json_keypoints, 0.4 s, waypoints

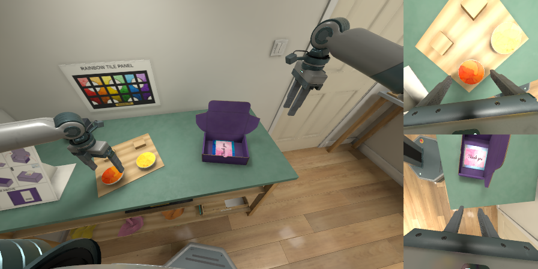R 674 -273 302, -1 0 -100, 100 7 -1, 44. L 407 484 85, -1 0 -100, 5 -100 0, 118. Base. Head 9 46. Camera 135 13 656, 69 10 -72, 15 -99 0
{"right": {"points": [674.4, -273.4, 421.9, 641.8, -275.4, 302.1, 705.3, -271.1, 301.7]}, "left": {"points": [407.8, 483.5, 204.6, 410.8, 415.1, 84.3, 403.5, 552.8, 84.8]}, "base": [0.0, 0.0, 0.000], "head": [0.150, 0.800]}

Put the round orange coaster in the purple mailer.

{"right": {"points": [674.1, -273.1, 422.0, 641.6, -275.2, 302.3, 705.0, -270.9, 301.8]}, "left": {"points": [403.8, 483.0, 157.9, 407.3, 414.7, 37.6, 399.7, 552.4, 38.3]}, "head": [0.148, 0.800]}
